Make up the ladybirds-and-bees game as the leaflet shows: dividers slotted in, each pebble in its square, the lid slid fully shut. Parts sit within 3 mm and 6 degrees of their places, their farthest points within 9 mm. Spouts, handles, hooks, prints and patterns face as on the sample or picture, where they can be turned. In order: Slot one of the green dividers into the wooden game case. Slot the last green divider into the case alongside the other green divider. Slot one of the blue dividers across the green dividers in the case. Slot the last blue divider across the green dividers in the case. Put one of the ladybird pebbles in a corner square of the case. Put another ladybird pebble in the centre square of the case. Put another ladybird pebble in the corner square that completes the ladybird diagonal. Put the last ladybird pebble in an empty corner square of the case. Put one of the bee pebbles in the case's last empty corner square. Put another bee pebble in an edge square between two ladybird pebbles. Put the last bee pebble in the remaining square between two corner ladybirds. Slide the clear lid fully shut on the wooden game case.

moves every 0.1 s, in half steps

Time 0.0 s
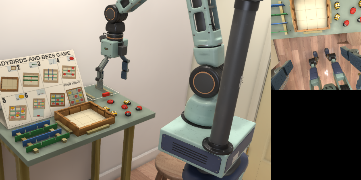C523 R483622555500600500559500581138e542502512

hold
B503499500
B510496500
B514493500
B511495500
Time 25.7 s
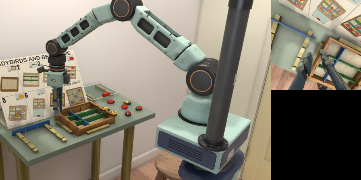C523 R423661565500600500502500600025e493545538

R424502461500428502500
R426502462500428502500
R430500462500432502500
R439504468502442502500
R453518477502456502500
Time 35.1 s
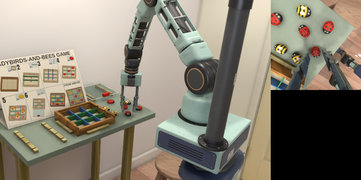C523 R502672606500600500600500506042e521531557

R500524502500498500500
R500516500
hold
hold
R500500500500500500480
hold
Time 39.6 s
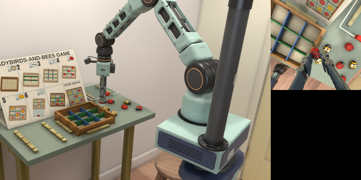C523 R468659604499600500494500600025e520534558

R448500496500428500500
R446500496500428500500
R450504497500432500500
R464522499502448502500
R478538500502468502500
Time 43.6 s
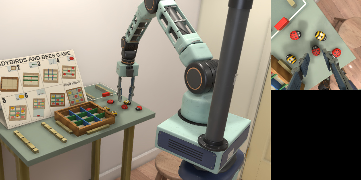C523 R496667625499600499595501533042e523539565

R500512500
hold
hold
R500512500500498498500
R500524500
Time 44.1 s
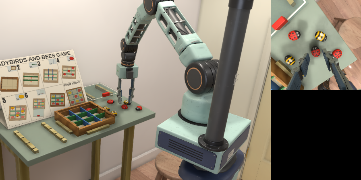C523 R497671625500600500594500533042e522540566

R500528500500498500500
R500522500
R500512500
hold
hold
R500500500500498500479
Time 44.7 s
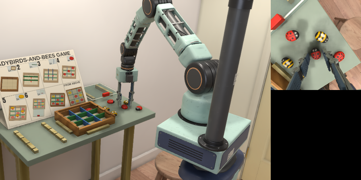C523 R497675625500600500594501534042e522543567

hold
hold
hold
hold
hold
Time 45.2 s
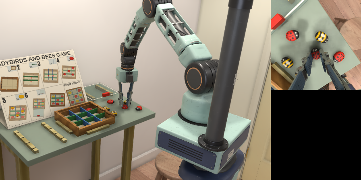C523 R496675625500600500594501535025e522543567

hold
hold
R500500500500500500510
R500500500500500500506
hold
hold
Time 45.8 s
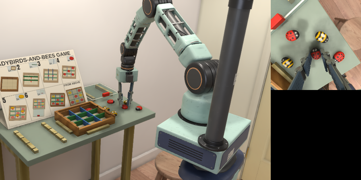C523 R497675625500600500594500535031e522543567

hold
R500502500
hold
hold
R500500500500500500491
hold
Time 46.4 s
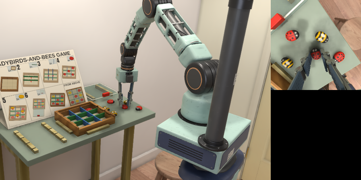C523 R497675625500600500594500535030e522543568

hold
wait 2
R500500500500500500494
hold
hold
R500488500
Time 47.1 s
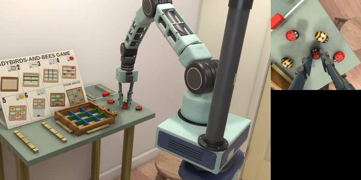C523 R497675625500600499594500535026e522543568

R500472500
R500452500
R496438497500504500500
R485442485500512500500
R469458468500524500500
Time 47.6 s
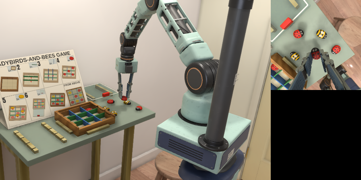C523 R494661623499600500596501528025e523535562

R448478450500538500500
R433492436500550500500
R428500429500554498500
R426500427498556500500
R426500427498556500500
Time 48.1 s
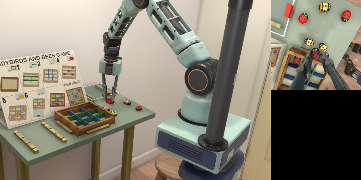C523 R475659604500600500598500480025e511532549

R426500427500558500500
R424500427500558500500
R428500429500554500500
R434504439500548502500
R445510447500542502500
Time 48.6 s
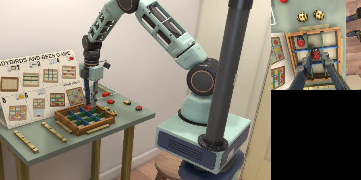C523 R458660587500600500579500438025e499533533

R466526465500528500500
R483538483500514500500
R493538495
R498530500500502502500
R500524500
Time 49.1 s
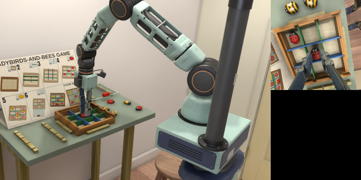C523 R453669582499600500569500427025e493539531

R500520500
R500518500
R500516500
hold
R500502500
hold
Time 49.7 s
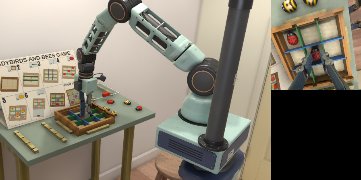C523 R452673582499600500569500428025e492541532

hold
R500502500500500500510
hold
R502496498
R502484500
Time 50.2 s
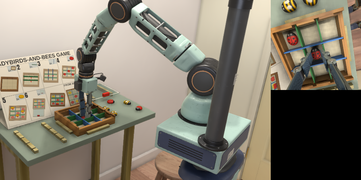C523 R453672582499600500569500428034e492541532

R500468500500500500507
R500454500
R515454509
R536466525500496500500
R556482539
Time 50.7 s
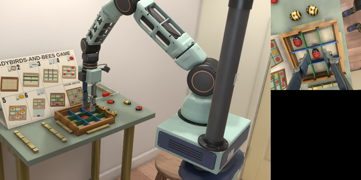C523 R458662586499600500570501429042e497534532

R574494551500494500500
R583498556500494500500
R585500557498494498500
R583500556500494498500
R585502557500492500500
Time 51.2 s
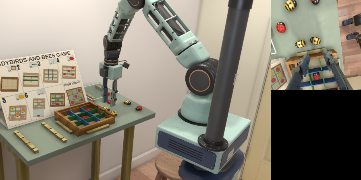C523 R480661601499600500574501433042e507531542

R587500555500492500500
R585500557500494498500
R581500556500494498500
R583500556500494500500
R583502554500494500500
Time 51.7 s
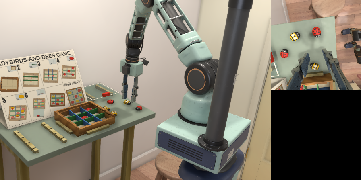C523 R504662616499600500578500438042e518530554

R576504549500494500500
R556514537
R534530525500498498500
R516536511
R506528503
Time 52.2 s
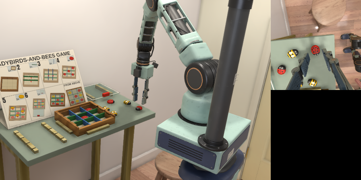C523 R515667624500600499580499440042e523535562

R500514502502500500500
hold
R500502500
hold
hold
R500512500
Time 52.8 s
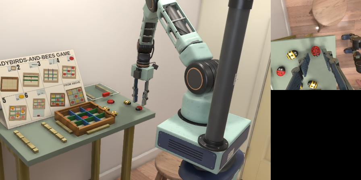C523 R515669624500600500580500440042e523536563

R500524500
R498528500500498500500
R498522500
R500514500
hold
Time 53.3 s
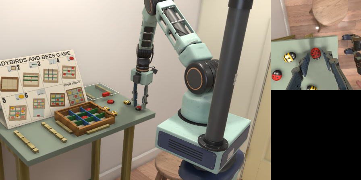C523 R515675624500600500581500441042e523540566

hold
R500498500500500500479
hold
R500500500
hold
hold
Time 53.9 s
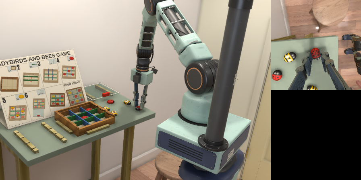C523 R515675624500600500581500441026e523540566

hold
R500500500500500500495
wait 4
R500488500
R500472500
R500450500
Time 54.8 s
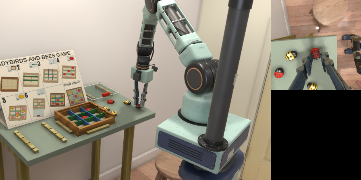C523 R515671624500600500581500441024e523538564

R496436497500496500500
R485442485500480500500
R471460470500462500500
R457482457500444500500
R452496452498434500500
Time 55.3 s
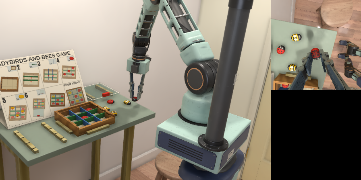C523 R509660618499600500594501465024e524528556

R446500449498430500500
R445500447500428500500
R445500447500428500500
R447500447500430500500
R447500447498430502500
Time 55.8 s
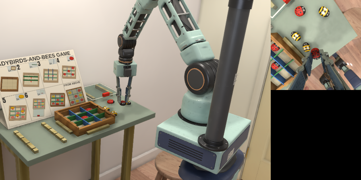C523 R493660602500600500592500538024e523525551

R447500447500430502500
R446498449500430500500
R447498447500428500500
R447500447500428500500
R447500447500428500500
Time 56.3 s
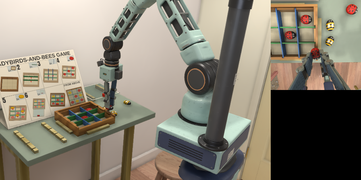C523 R478659587500600500547500588024e521523548

R448500450500430500500
R448500450500432500500
R447500447498430502500
R446500449500430502500
R446500449500430500500
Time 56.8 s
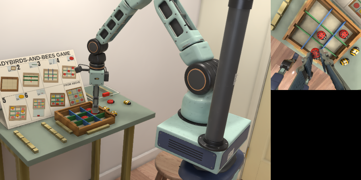C523 R463659573499600500481500598024e517524546

R447500447500428500500
R450502452500432500500
R455506457500440502500
R467522469500458502500
R481538480500476500500
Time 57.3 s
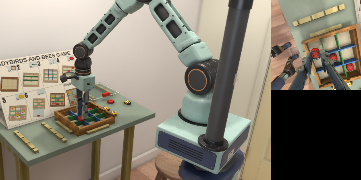C523 R452663562500600500434500575024e512529546

R491538492500488500500
R498532498
R502526500
R500522500
R500520500
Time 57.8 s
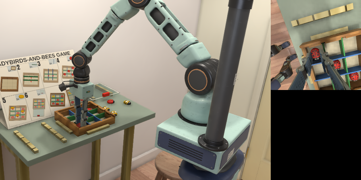C523 R451670561499600500431500572024e508534547

R500516500
R500508502
hold
hold
hold
R502502498500500500510
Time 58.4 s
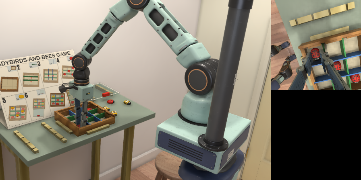C523 R451672561499600500431500573024e507535548

hold
R502494498
R500482500
R500466502
R501452504
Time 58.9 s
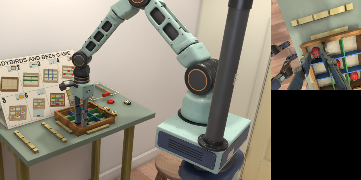C523 R451669561499600500431500573034e509533547

R508454520500502500500
R517468548500506500500
R526486576500510500500
R533496594500510500496
R536500600500510500500
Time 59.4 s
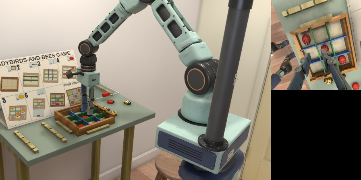C523 R457661577499600500436500577032e516530552

R536500598500512500500
R538500601500512500500
R536500598500512500500
R536502600500512500500
R536500600500512500500
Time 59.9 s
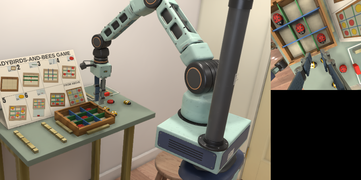C523 R467661605499600499445500583030e523537564

R538500599502512498500
R538500599502512498500
R534502598502510500500
R532504591500510500500
R525514570500508500500
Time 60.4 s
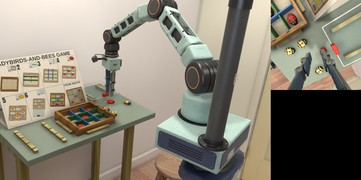C523 R477662632500600499454501589030e528549574

R516530546502506500500
R508534524
R502528509
R502516502
R500508498
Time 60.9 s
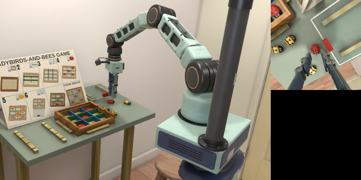C523 R480669638500600499456500590030e528557578

hold
hold
hold
R500512502
R498524502
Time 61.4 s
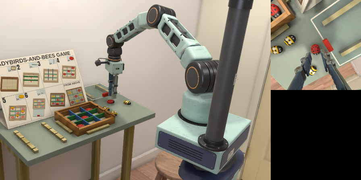C523 R479670638500600500456500590030e527557578

R498528500
R500522500
hold
R500504502
R500500502500500502491
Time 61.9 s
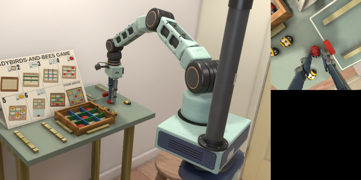C523 R479675638500600500456500590030e527560579

R500500500
hold
hold
hold
R500500500500500498496
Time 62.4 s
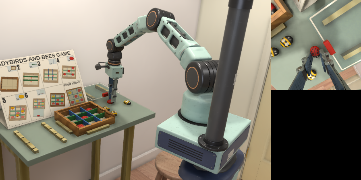C523 R479675638499600500456500590024e527560579

hold
hold
R500500500500500502510
R500500500500500502507
hold
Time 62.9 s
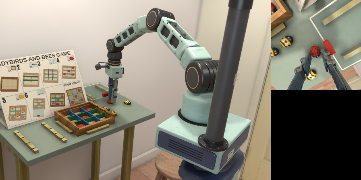C523 R479675638499600500456500590031e527560579

hold
hold
R500502500
hold
hold
R500500500500500500490
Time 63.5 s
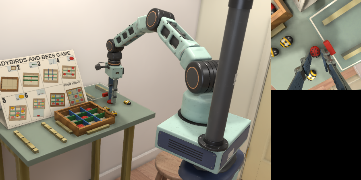C523 R479675638499600500456500590031e527560579

hold
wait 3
R500500500500500500494
hold
hold
R500488500
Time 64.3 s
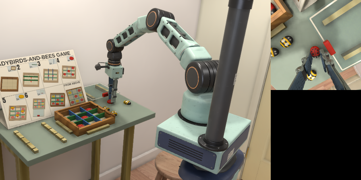C523 R479675638499600499456500590026e527560579

R500472500
R500450500
R501438494
R499442473500496498500
R496458448500492498500
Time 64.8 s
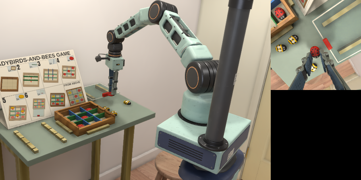C523 R479662636499600500455500590025e529551576

R490478421500488500500
R490492400500484500500
R492500393498482500500
R492500393498482500500
R490500392498482500500
